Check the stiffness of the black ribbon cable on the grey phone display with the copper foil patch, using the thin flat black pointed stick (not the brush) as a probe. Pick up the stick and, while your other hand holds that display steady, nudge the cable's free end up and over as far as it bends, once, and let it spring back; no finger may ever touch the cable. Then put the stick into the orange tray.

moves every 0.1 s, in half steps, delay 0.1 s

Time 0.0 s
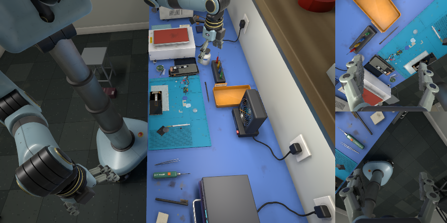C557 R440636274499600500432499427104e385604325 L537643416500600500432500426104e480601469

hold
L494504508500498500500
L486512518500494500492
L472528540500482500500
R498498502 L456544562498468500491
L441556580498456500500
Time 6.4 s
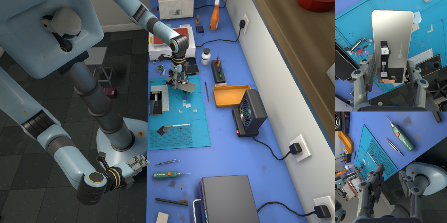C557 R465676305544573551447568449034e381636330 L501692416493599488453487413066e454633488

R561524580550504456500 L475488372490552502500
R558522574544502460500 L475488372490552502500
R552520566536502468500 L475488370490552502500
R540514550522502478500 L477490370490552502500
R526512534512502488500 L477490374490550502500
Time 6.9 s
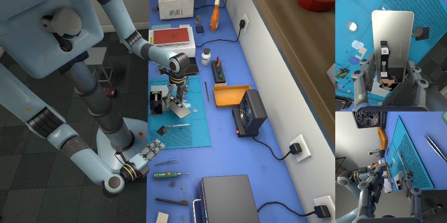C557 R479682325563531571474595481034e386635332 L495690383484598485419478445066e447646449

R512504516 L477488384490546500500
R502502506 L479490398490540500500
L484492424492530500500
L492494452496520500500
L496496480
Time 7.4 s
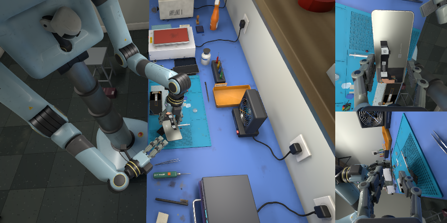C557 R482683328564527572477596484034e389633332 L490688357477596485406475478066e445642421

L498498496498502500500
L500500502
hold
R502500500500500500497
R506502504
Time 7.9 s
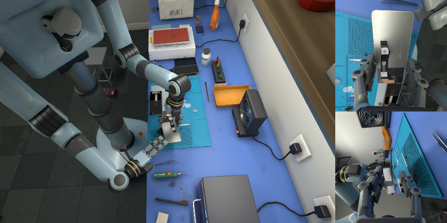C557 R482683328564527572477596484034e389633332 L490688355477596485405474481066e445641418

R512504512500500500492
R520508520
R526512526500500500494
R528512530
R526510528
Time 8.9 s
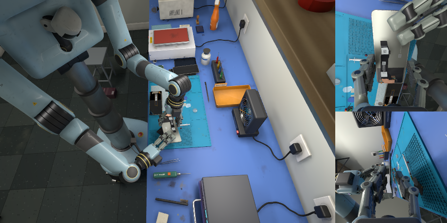C557 R490687336564526572477596485020e398628332 L490688355477596485405474480066e445641418

R500498500
hold
R498500500500500500483
hold
hold
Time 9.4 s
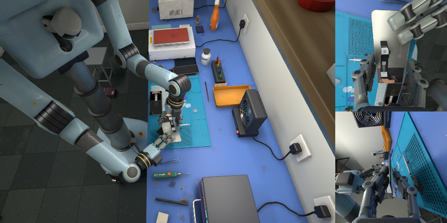C557 R490687336564526572477596485005e398628332 L490688355477596485405474480066e445641418

hold
hold
hold
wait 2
L500498500500500500515
hold
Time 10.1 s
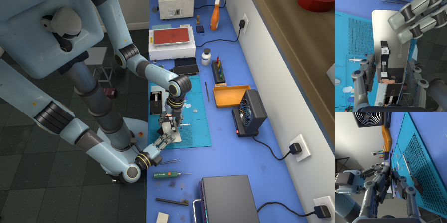C557 R490687336564526572478596485003e398628332 L490688355477596485405474480066e446641418

hold
hold
R500498502 L498500502
hold
L500494502
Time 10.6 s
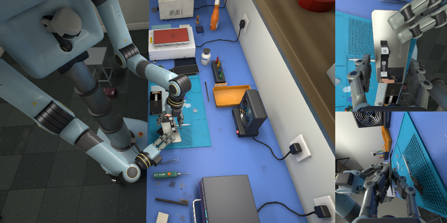C557 R490687336564526572477596485003e398628332 L490688355477596485405474480082e446641418

L504486504
L514476514500500498496
L526468530500500494500
L538472554500500490487
L549488580502502484500
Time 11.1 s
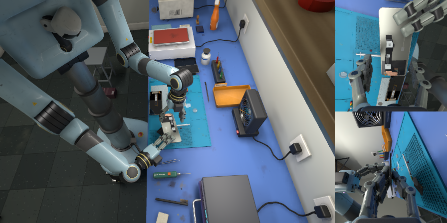C557 R490687336564526572477596485003e398628332 L493682359480597485405477480076e447642420

L553506602502502482481
L551518614502502482500
L547522622504502482477
L543518626506504484500
L545512624506504486483
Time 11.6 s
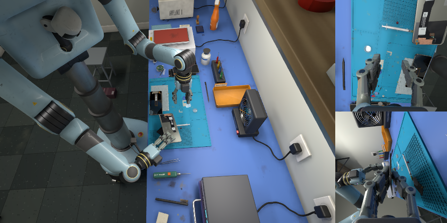C557 R490687336564526572477596485003e398628332 L506685387495599488402493482041e453645445

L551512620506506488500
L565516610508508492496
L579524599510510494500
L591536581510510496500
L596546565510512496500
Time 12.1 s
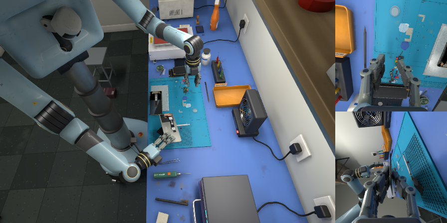C557 R490687336564526572477596485003e398628332 L523690416502600494401502489029e464636474

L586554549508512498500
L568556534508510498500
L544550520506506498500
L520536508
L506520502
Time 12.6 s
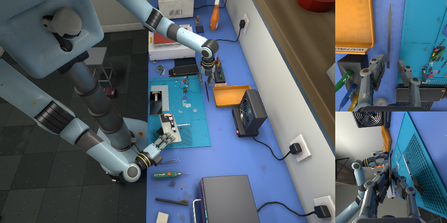C557 R490687336564526572477596485003e398628332 L541703426502600500400502497029e473633470

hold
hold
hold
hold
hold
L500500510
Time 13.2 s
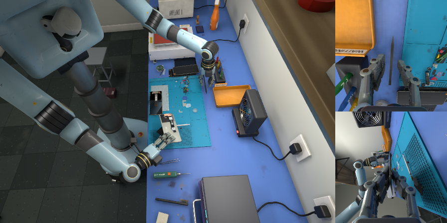C557 R490687336564526572477596485003e398628332 L541704426503600500400503497029e473633469

L500502522500502502500
L500502538500502504500
L498502548500500504500
L498502542500500504500
L500500530
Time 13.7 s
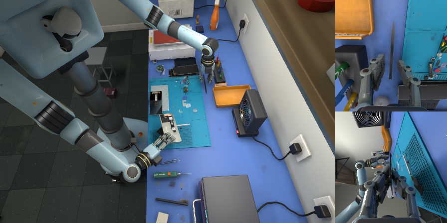C557 R490687336564526572477596485003e398628332 L541705434501600500400501497029e474631474

L500500516
hold
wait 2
L500502500500500500490
L500506502
L498508506
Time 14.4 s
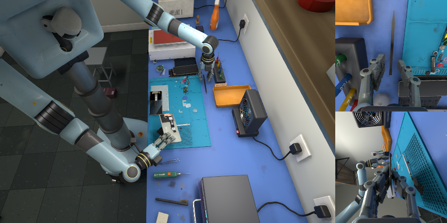C557 R490687336564526572477596485003e398628332 L541706437500600500400500498026e474630476

L498510506
L498510504
L500512500
L500510498
L500510498
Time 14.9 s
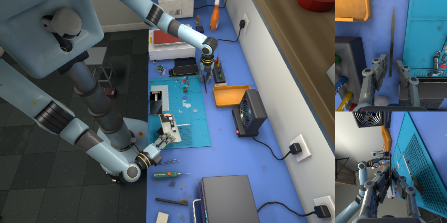C557 R490687336564526572477596485003e398628332 L541709438500600500400500498019e474631475

L500500500
hold
hold
hold
hold
hold
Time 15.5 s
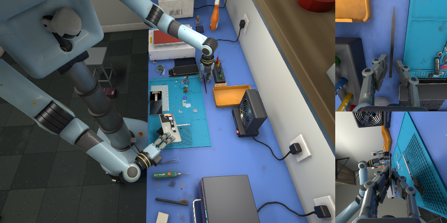C557 R490687336564526572477596485003e398628332 L541709438500600500400500497019e474631475

L500500500500500500491
L500500500500500500491
L500500500500500500491
L498498500500500500490
hold
hold
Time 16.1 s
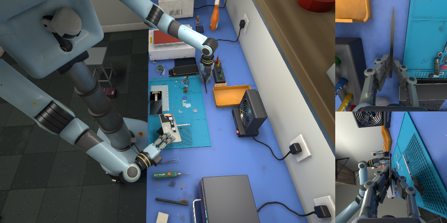C557 R490687336564526572477596485003e398628332 L541709438500600500400500497007e474631475

L500500500
hold
hold
hold
L498484494498504498500
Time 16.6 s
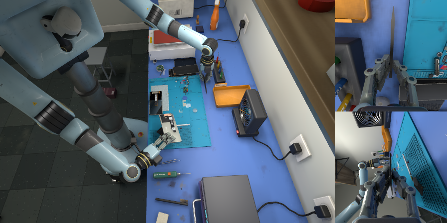C557 R490687336564526572477596485003e398628332 L541709438500600500400500497006e474631475

L494468486498508498500
L488450462498516494500
L478442436496526490500
L473442406494534486500
L469448384492540484500
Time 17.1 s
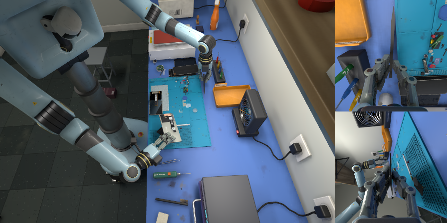C557 R490687336564526572477596485003e398628332 L538698428506600498401506512006e472631477

L469456372492544482500
L469458368492544480500
L469458370492544480500
L467456370492544480500
L463460374492542482500
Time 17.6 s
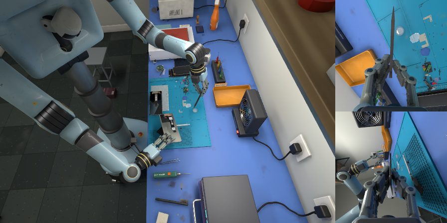C557 R490687336564526572477596485003e398628332 L530687395519597486415524547006e463640460

L459466380494540482500
L457482398494534484500
L459500420494526488500
L470510450496516494500
L482512474498508498500
